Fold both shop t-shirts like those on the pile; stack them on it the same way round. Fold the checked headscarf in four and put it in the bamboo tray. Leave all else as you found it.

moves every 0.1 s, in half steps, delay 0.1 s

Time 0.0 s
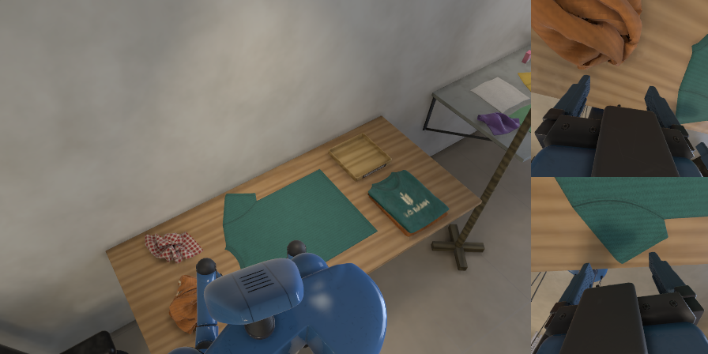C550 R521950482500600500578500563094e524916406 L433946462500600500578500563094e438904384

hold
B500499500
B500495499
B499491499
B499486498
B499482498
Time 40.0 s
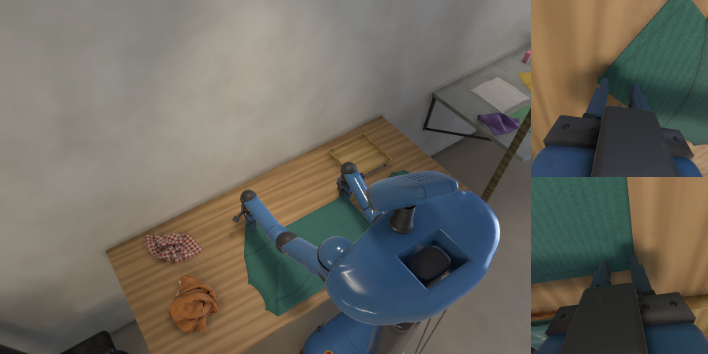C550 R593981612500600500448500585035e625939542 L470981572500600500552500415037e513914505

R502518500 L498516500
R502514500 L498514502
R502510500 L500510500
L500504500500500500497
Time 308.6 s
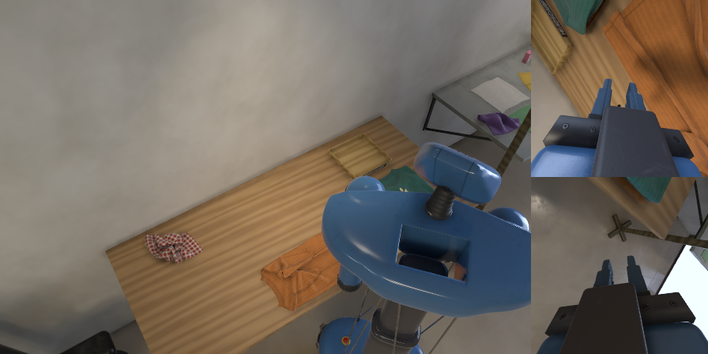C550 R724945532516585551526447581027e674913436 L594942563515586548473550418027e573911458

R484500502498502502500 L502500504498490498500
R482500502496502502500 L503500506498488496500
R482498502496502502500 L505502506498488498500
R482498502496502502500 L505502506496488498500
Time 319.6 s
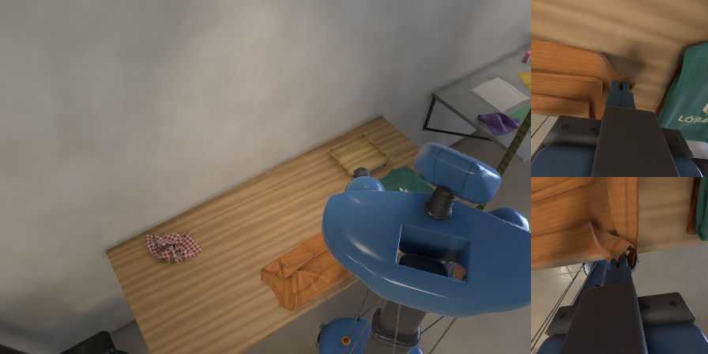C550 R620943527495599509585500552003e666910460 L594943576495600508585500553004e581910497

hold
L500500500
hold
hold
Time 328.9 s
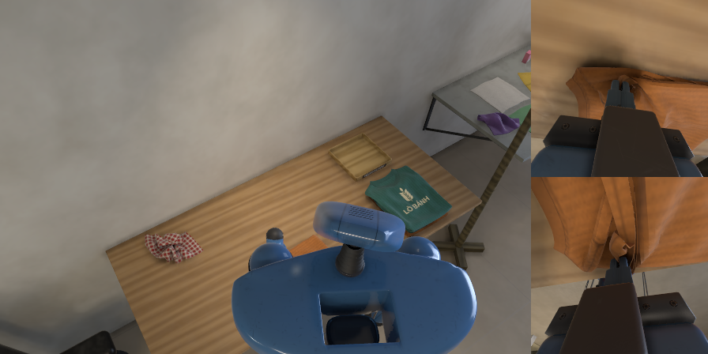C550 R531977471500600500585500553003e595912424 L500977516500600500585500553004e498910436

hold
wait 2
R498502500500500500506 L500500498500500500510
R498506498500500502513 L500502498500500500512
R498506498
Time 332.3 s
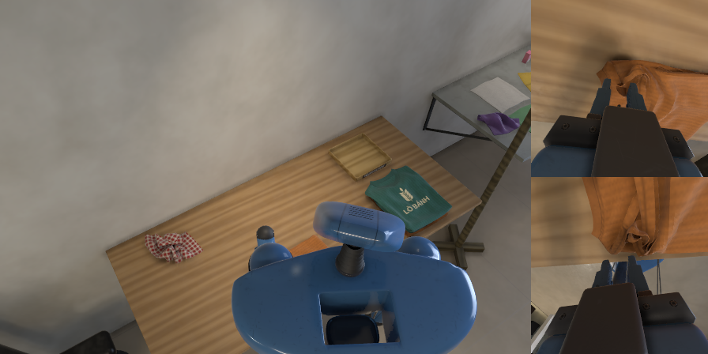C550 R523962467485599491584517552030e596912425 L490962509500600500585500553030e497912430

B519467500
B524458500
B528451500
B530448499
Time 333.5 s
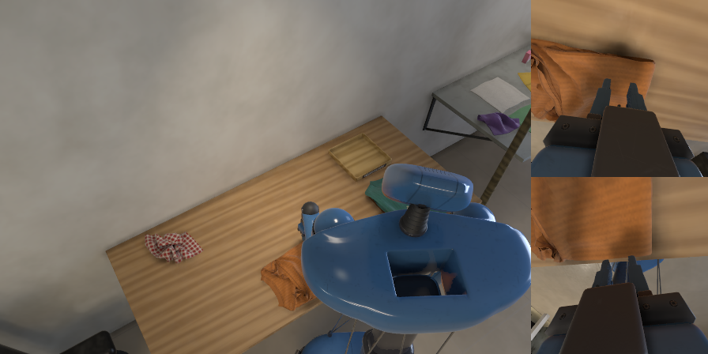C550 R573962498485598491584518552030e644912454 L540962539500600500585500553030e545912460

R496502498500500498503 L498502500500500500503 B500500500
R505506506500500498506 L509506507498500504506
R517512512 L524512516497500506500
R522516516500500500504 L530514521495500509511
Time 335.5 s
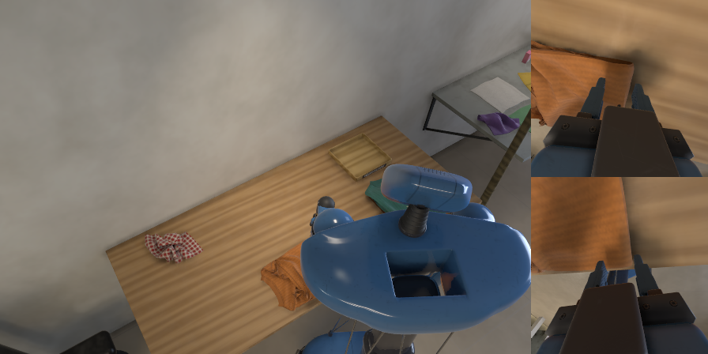C550 R580969504488599492584515552047e646912455 L551969548487599492584515552047e550908473

R500512500 L500514502
R502520502500500502500 L500520504
R502526502 L502526504498500500500
R502532500 L502530504
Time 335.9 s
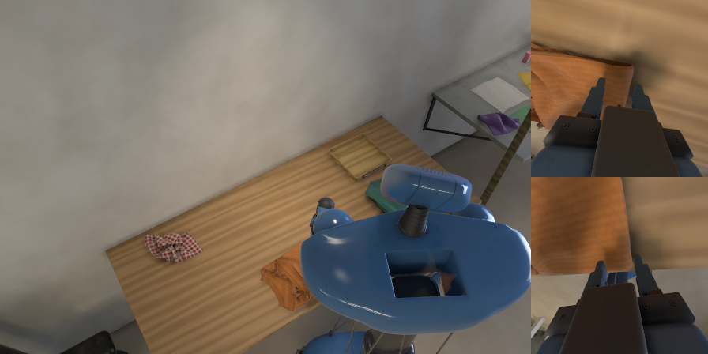C550 R580973504487599492584515552047e646912454 L551973548487599492584515552047e550908474

R500532502 L500532504500500502500
R502530502 L500530504
R502528500 L500528502
R502522500 L500522502
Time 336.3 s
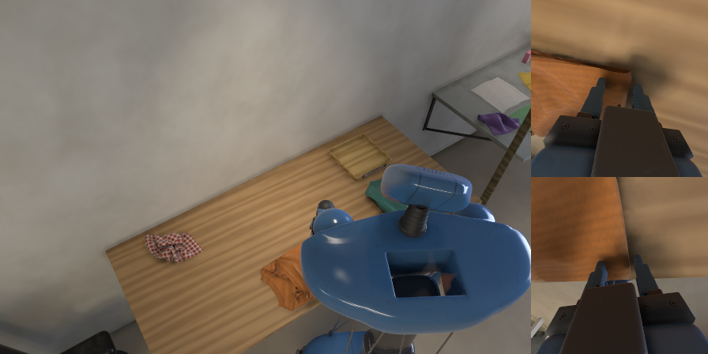C550 R581979504487599492584515552047e646912455 L552979549486599492584516552047e550907476

R500514500 L502516502
R500508500
L500502500
hold
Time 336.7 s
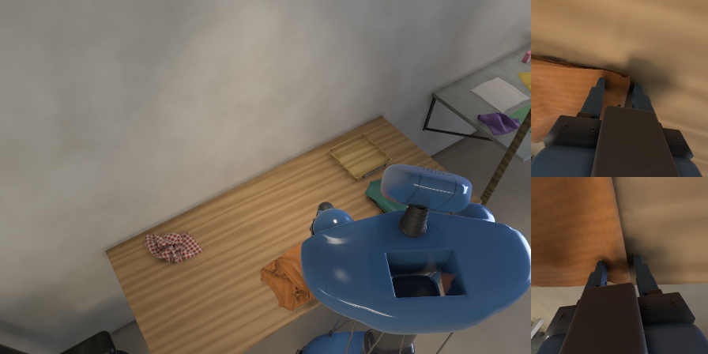C550 R581983504487599492584516552047e646912455 L552983549486599492584516552047e551907477

hold
R498500498498500504492 L498500498498500502493
R496500498497500506486 L496500498496500504486
R496500496497500506500 L496500498497500506500
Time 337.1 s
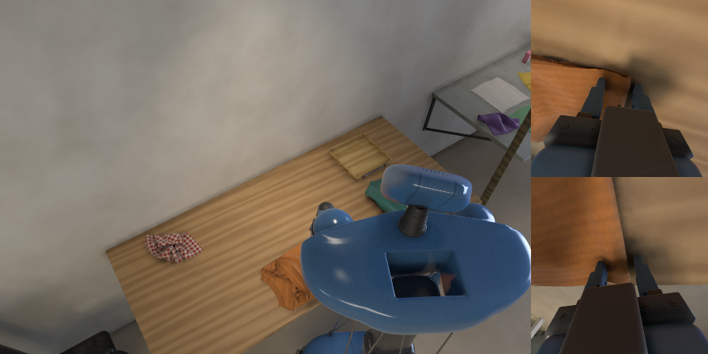C550 R580983504485598491584518552047e646912455 L551983549485598491584517552047e551907477

R496500496497500506479 L496500496497500506480
R494500497497500506500 L496500496497500506500
R496500498496500504490 L494502497497500506492
R496500496496500504500 L494502497495500507500
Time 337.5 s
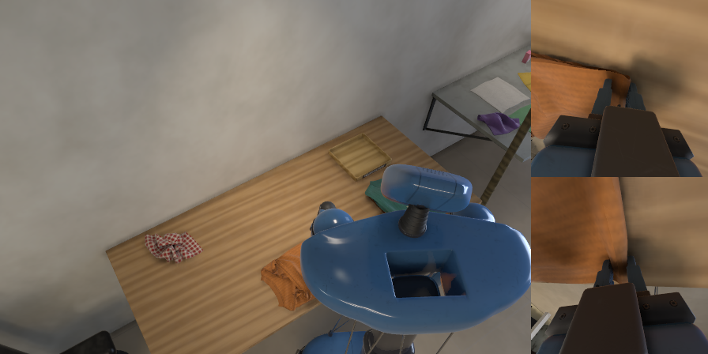C550 R579983504480597489583523551022e647912455 L550983549480597488583523551021e551906479

R496502496497500506490 L496502496494500505492
R496502496497500506500 L496500496496500504500
R494502497497500506494 L494502497497500506495
R494502497497498506500 L494502497497500506500
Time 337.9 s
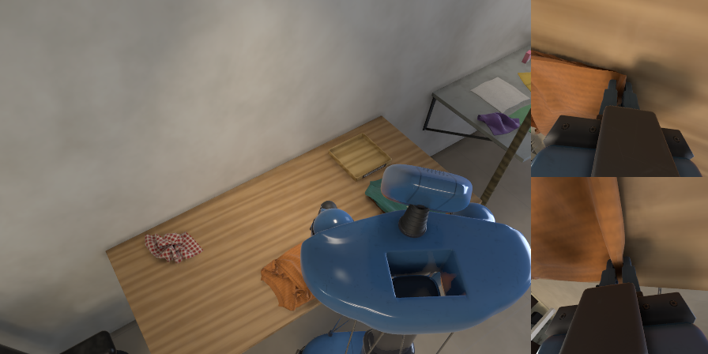C550 R578982503476596486582528550010e647912455 L549982548476596485582528551010e552905480

R496502496495500507495 L494502497497500506495
R496504496494500505495 L493504495497500506495
R494504497496500504500 L494504497497500506500
L496502496
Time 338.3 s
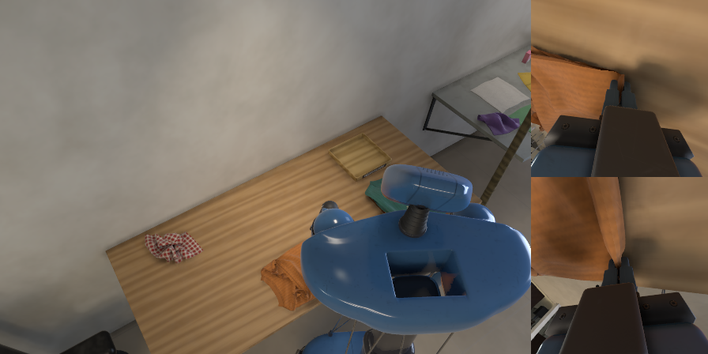C550 R577982502471594483580533550008e647912455 L548983547472594482580533550008e553905482

hold
hold
hold
R502492500502498496500 L500494502502500496500
R506482503503496492500 L502484502503498492500
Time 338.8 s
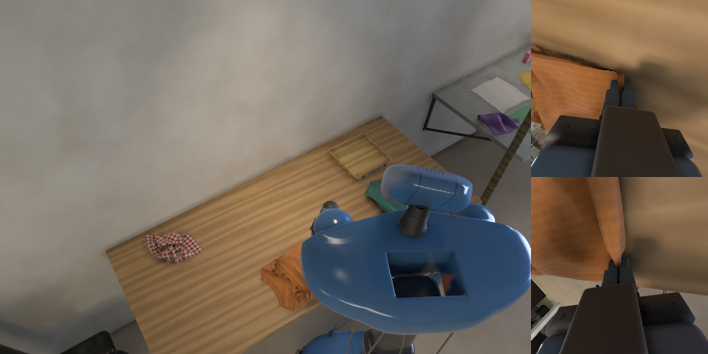C550 R577982502471594483580534549008e647912455 L548982547471594482580534550008e553904482

R509478505505496491500 L502476502505496491500
R509476505507496491500 L502474502507496491500
R511474505507496489500 L504474504507496489500
R511472507507496489500 L506474503507496489500
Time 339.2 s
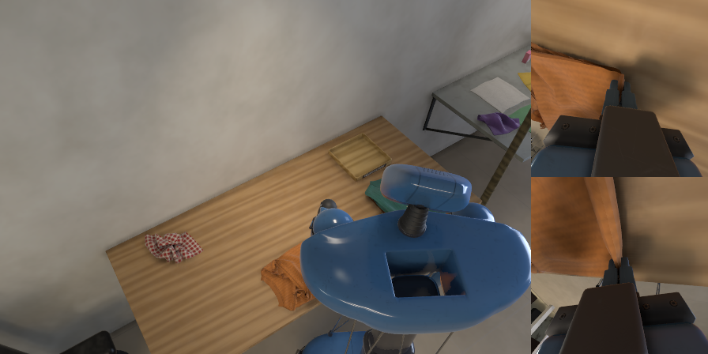C550 R579978503477596486580527553007e647912454 L549978548477596485581527553008e551906478

R511470507507496487500 L506470503507496489500
R511470509509496487500 L505468506507496489500
R513468511509494487500 L505468506509494487500
R515466511509494485500 L507466505509494485500
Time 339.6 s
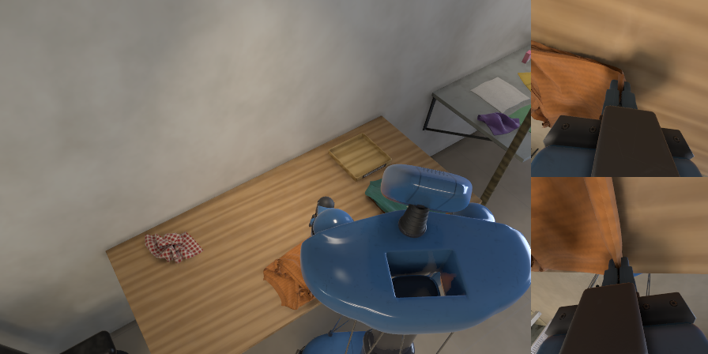C550 R581972505486599491581517557007e647912455 L550972548486598490581517556008e550907475

R515462513511494485500 L509462505511492485500
R517460512511492485500 L508462503511492485500
R521460514513490485500 L509460505513492485500
R522458516514490483500 L509456507513490485500
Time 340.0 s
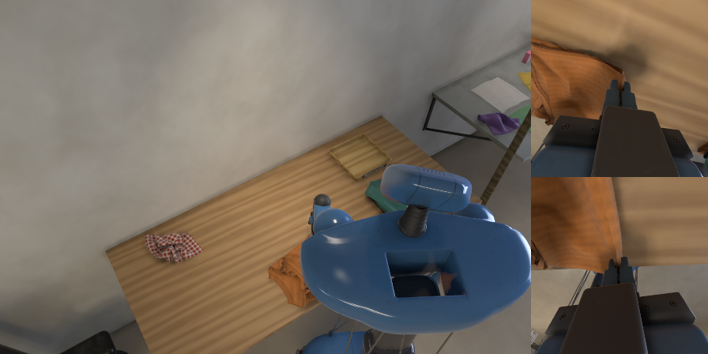C550 R585963508497600498579504562007e645912455 L551964550497600497579504561008e548909471

R524454518514490483500 L509454507514490483500
R524452522514490483500 L511454509516488482500
R527452526516488480500 L511454511516488482500
R531452527518486480500 L511452511516486480500
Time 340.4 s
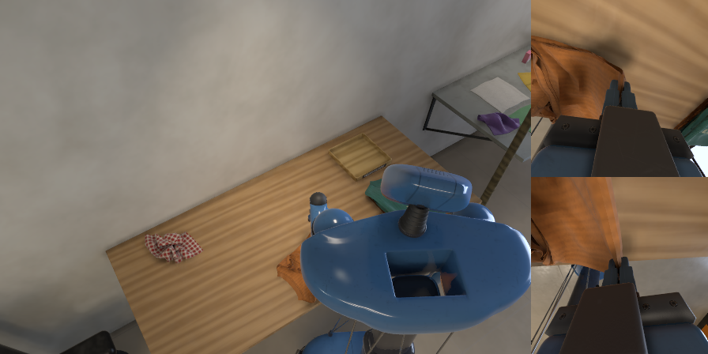C550 R590953512509599509573487567007e644912456 L554954551509599509573487567008e547910467

R533450531520486480500 L513450511518486480500
R533450533520484480500 L515448511520484480500
R534448535520484480500 L515448513522482482500
R536448537522482482500 L515446513522482482500
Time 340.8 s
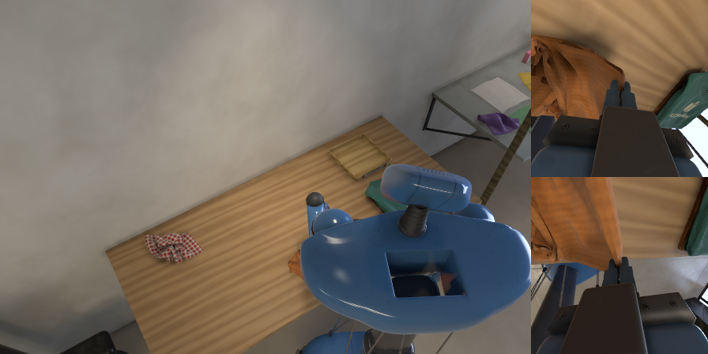C550 R597942519521595525562468571007e643912456 L556943554522595524562468571008e546911463

R536446539522482482500 L515446513522482482500
R534446541523482484500 L513446513523482484500
R532444541523482486500 L513444511523482486500
R532442539523482486500 L513442511523482486500
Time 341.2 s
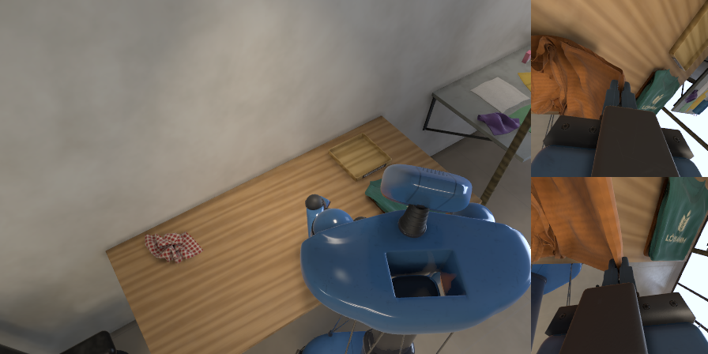C550 R604931527528586543547449572007e644912455 L559931557529586543547448572007e546912458

R530440537523482488500 L513442511521482488500
R528442538521482488500 L513442509521482490500
R526442538521482490500 L513440507519482490500
R524440536519482492500 L511440505519482492500
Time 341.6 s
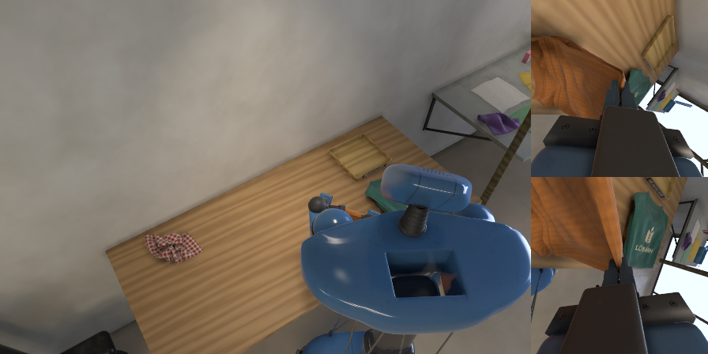C550 R611918536528575560532434568007e647912454 L562918559529575560532433567007e547912453

R521440534517482492500 L511440505519482492500
R519442532517484492500 L510442503517484492500
R517444531518484494500 L508444503516484494500
R517446531516484496500 L508446503516484496500
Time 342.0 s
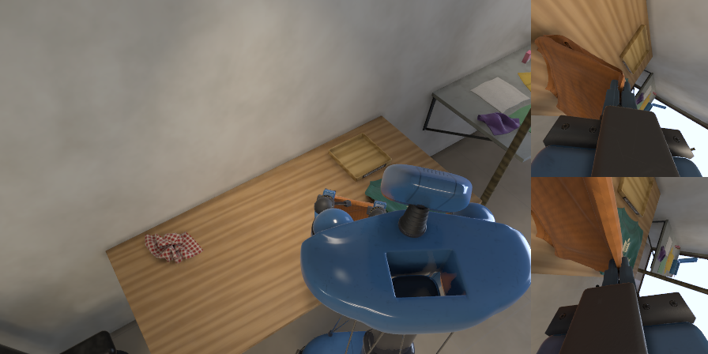C550 R616903545522563574518423561007e648912454 L565903560523563574518422560007e547913451

R517448529516486496500 L508448503514486497500
R513448527514486497500 L508450503514486497500
R511452527514486497500 L508452503512486497500
R510454525512488497500 L506454501512486497500
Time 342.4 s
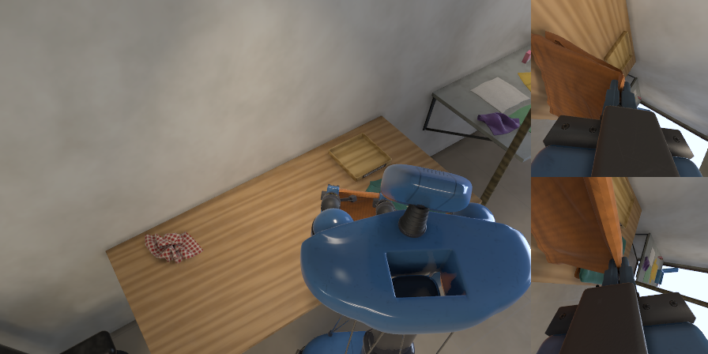C550 R619893550515556581510417555007e648912455 L566894561516555582511417554007e548912452

R510458521510488499500 L506458501510488497500
R508460521510488499500 L506460499510490499500
R508462519510490499500 L506462499508490499500
R508464517510492499500 L504464502508490499500
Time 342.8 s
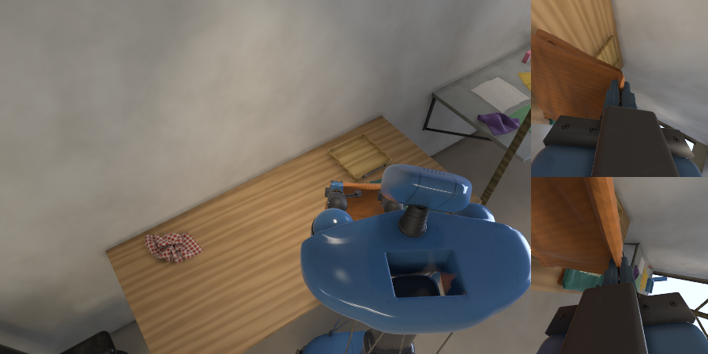C550 R621884556508549587504413549007e647912458 L568884561509549587505413549007e549912455

R506468516508492499500 L504468502508490499500
R506470516506492499500 L504470500506492499500
R506470516506492499500 L504470500506492499500
R503472514506492499500 L504472500506492499500
